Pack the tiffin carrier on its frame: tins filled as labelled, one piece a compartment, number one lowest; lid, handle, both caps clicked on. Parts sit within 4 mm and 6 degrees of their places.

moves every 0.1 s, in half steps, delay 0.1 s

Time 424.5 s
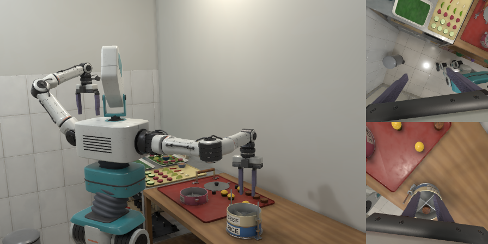C509 R571648639499600493587498451045e529582586 L361569767500600500587500451128e316525712

R538520603509526493500
R537522601507526491500
R537524601507526491500
R537524601509526491500
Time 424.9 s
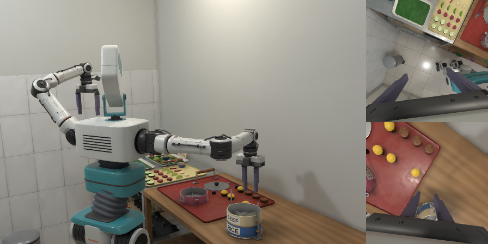C509 R578652659502600497577497436045e537583597 L361569767500600500587500451128e316525712

R537526601509528493500
R539526599509528493500
R537528599509526491500
R537528597509524491500e516512584
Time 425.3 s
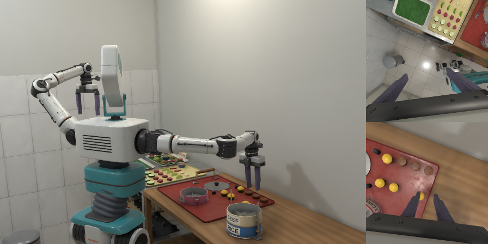C509 R586658681507600502561498421045e544587615 L361569767500600500587500451128e316525712

R535528595509524491500e510510584
R533526580507520493500
R525526563505512495500
R517522542502506496500
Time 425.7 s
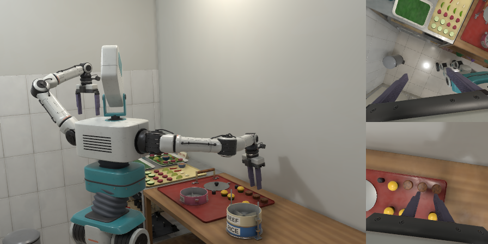C509 R594664702512599506546500411045e546590634 L361569767500600500587500451128e316525712

R511516525
R505508511
R502502502
hold
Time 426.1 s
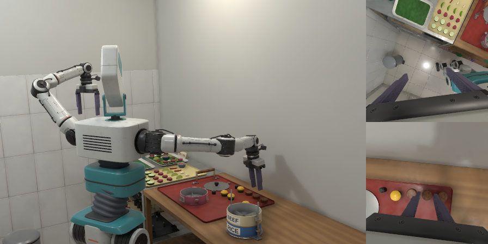C509 R596668708514599506544500410045e546592642 L361569767500600500587500451128e316525712

hold
hold
R500514498500500500505
R502530496
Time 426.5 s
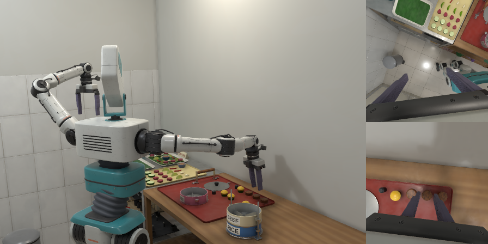C509 R596669708514599507544500410045e546592642 L361569767500600500587500451128e316525712

R502540498
R500544500
R498536500
R500524500
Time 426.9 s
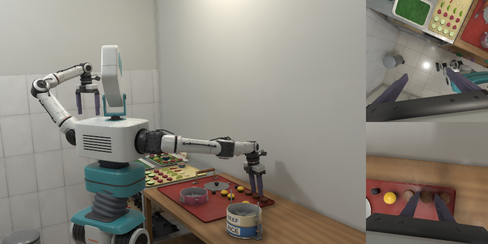C509 R596677708514599506544500410050e545595643 L361569767500600500587500451128e316525712

R500512500
R500504500
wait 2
R500500500500500500491
hold
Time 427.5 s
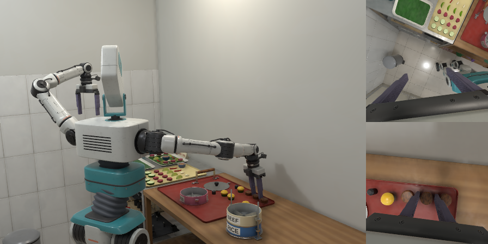C509 R596679708514599507544500410050e545596643 L361569767500600500587500451128e316525712

hold
hold
hold
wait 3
R500480498
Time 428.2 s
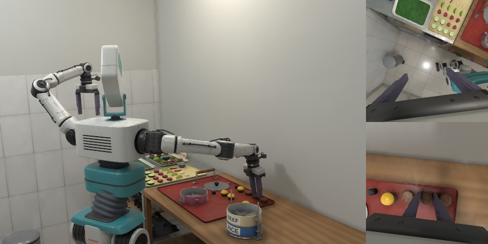C509 R596679708514599507544500410041e545596643 L361569767500600500587500451128e316525712

R499458492500502500500
R494440469500508500500
R487436442500512500500
R481444419500518500500
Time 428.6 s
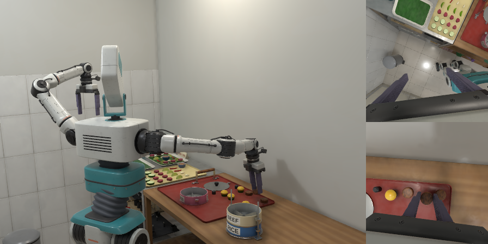C509 R595668701515599506539500408041e546591634 L361569767500600500587500451128e316525712

R479456407500522502500
R477464403500524502500
R475468402500524502500
R475472400500524502500
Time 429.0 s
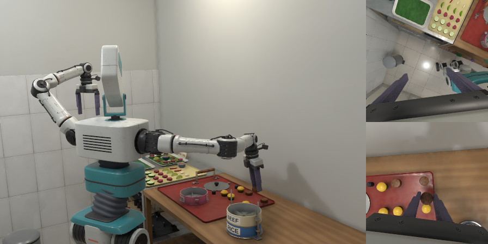C509 R591660683516599504525500403041e544588617 L361569767500600500587500451128e316525712

R476474399500524502500
R476476399500522502500
R476478399498522502500
R476482399498524502500
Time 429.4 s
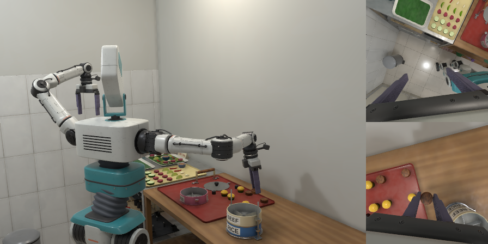C509 R586654661516599502508501400041e537583598 L361569767500600500587500451128e316525712

R476484399500524500500e448490428
R476486399500524500500e442492431
R476490399500524502500e441490439
R476492399498522502500e442490447
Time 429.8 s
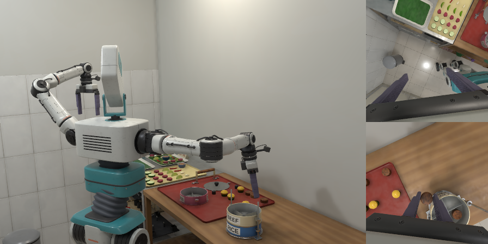C509 R580651638516599499489501401041e525580581 L361569767500600500587500451128e316525712

R477496405498520502500e443492453
R481502419500516502500e448492462
R485508436500510500500e459494473
R491512459500506500500
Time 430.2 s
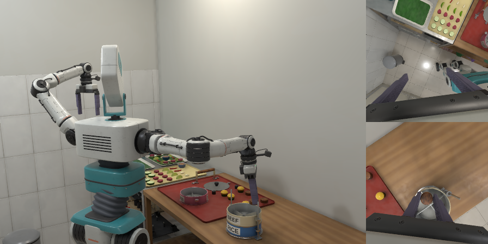C509 R575651617515599496475500403041e510578569 L361569767500600500587500451128e316526712

R495514477
R497510490
hold
hold
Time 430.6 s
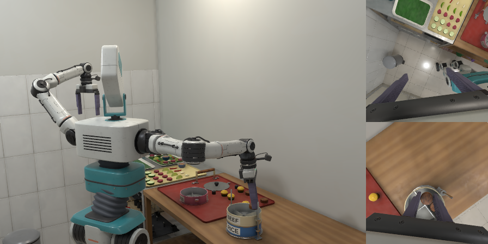C509 R575653614515599496474500403041e508578568 L361569767500600500587500451128e316525712

hold
hold
R502518500
R502536502
R500546502
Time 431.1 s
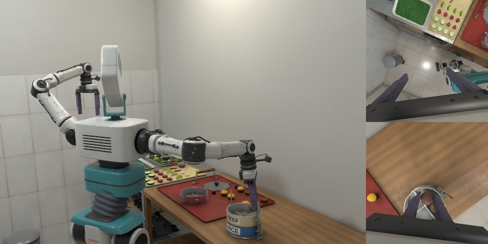C509 R575655614515599496474500403041e508578568 L361569767500600500587500451128e316525712

R500548500
R500540498e506506503
R500530500e502510500
hold
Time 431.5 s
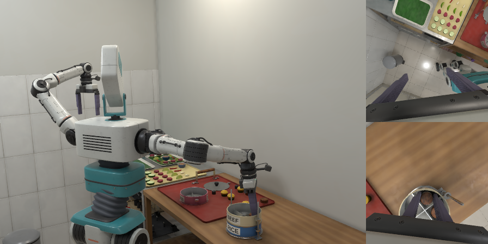C509 R575665614515599496474500403041e510579569 L361569767500600500587500451128e316525712

R500504500
hold
hold
hold
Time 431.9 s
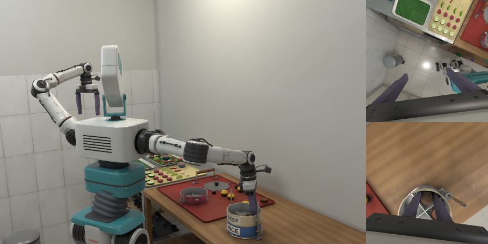C509 R575666614515599496474500403041e510579569 L361569767500600500587500451128e316526712

R500500500500500500504
hold
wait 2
R500496500
R498480500
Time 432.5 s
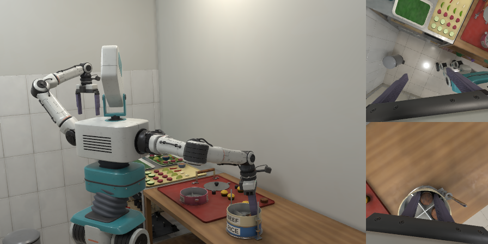C509 R575666614515599496474500403045e510579569 L361569767500600500587500451128e316526712

R496458502
R494440503
R491430505
R494434513e496498498
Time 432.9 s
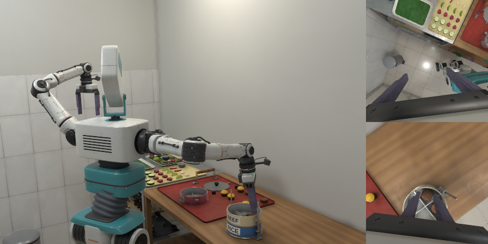C509 R573653615515599496474500403045e508577568 L361569767500600500587500451128e316526712

R501446530500496500500e513502508
R509468563498490500500e541508525
R513490592498484502500
R518504607500480502500
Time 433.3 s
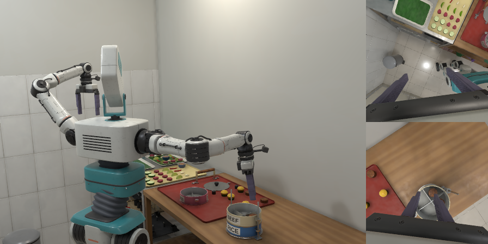C509 R574646625516599496479500402045e512578570 L361569767500600500587500451128e316525712

R518510609500478500500
R518514609500478498500
R517516611502476498500
R518520609502476500500
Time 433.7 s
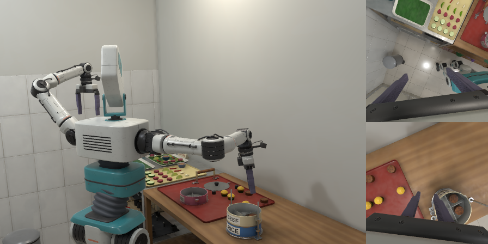C509 R578648649516599499496499400045e527580583 L361569767500600500587500451128e316525712

R518520607500478500500
R516522609500478498500
R516524609502476498500
R518524607502476498500
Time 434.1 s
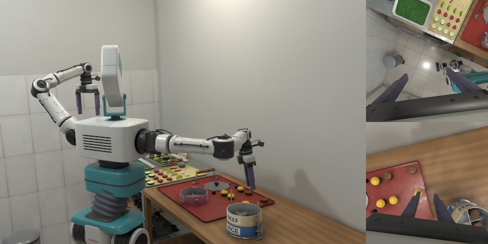C509 R581653673515599501513499401045e539584601 L361569767500600500587500451128e316525712

R516524607500476500500e528516590
R516526607500476500500e521516595
R518526607502478498500e515516596
R516530605502478498500e507516595
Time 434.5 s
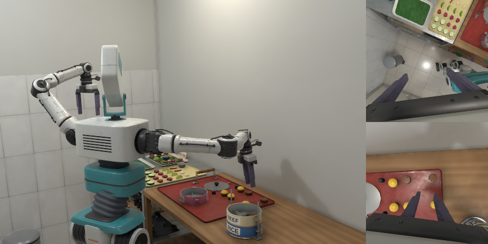C509 R585659696514599504531500405045e545588622 L361569767500600500587500451128e316525712

R517530599500478498500
R514528586500484498500
R510526568502490498500
R507520545502494498500
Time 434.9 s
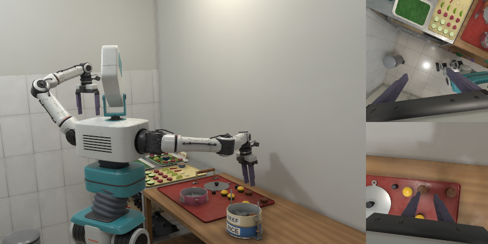C509 R588666718513599506545500410045e545593648 L361569767500600500587500451128e316525712

R505516525
R505510511
hold
hold
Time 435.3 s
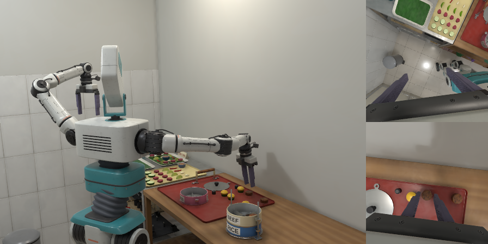C509 R589668722514599507545500411045e544594652 L361569767500600500587500451128e316525712

hold
hold
R500512500500500500505
R500528498
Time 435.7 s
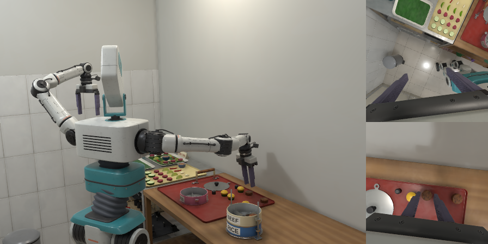C509 R589669722514599507545500411045e544594652 L361569767500600500587500451128e316525712

R500540498
R500544500
R500536500
R500524500
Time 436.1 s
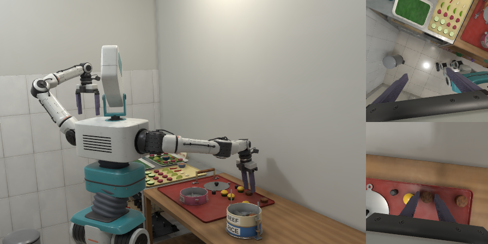C509 R589678722514599507545500411050e543598653 L361569767500600500587500451128e316525712

R500512498
R500504500
hold
hold
R500500500500500500491
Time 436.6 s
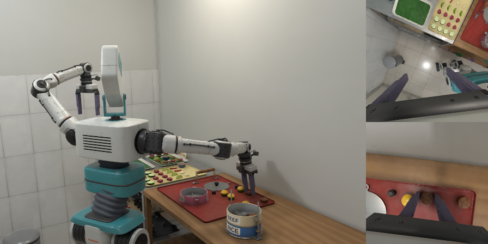C509 R589679722514599507545500411050e543598653 L361569767500600500587500451128e316525712

hold
hold
hold
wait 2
R500480498
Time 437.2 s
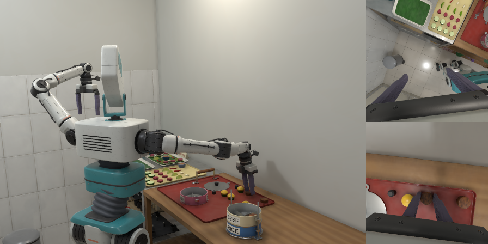C509 R589679722514599507545500411041e543598653 L361569767500600500587500451128e316525712

R499460492500498500500
R492448465500492500500
R483448436500486500500
R480454415500480500500
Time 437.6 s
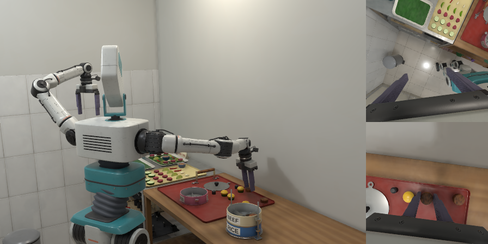C509 R588671716514599508549500413041e545594642 L361569767500600500587500451128e316525712

R476458409500476502500
R475464404500472502500
R475468402500472502500
R475472402500472502500
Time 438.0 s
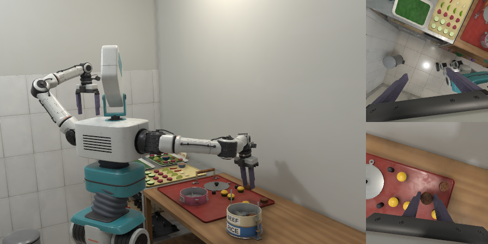C509 R583662696513599510565500424041e544589618 L361569767500600500587500451128e316525712

R475474400500472502500
R473476400498472502500
R473476400498472502500
R475478400500472502500
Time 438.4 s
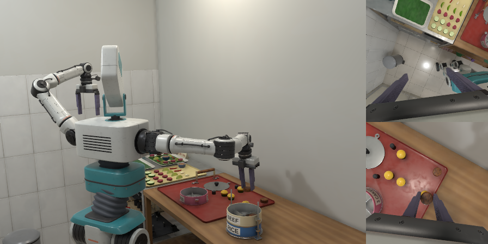C509 R578657677511599512577500437041e539585601 L361569767500600500587500451128e316525712

R475480400500472502500e445482417
R475482400500472502500e440484425
R473486400500472502500e437482432
R475490402498474502500e435480438
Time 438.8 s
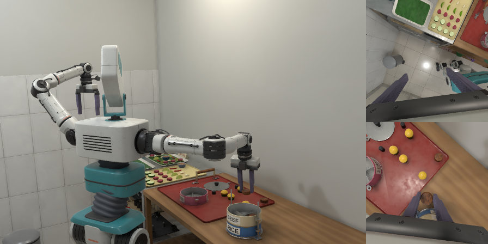C509 R572651653507599515590500457041e523578579 L361569767500600500587500451128e316525712

R477492407498476502500e440490449
R479498421500480502500
R483506438500488500500
R489512458500494500500
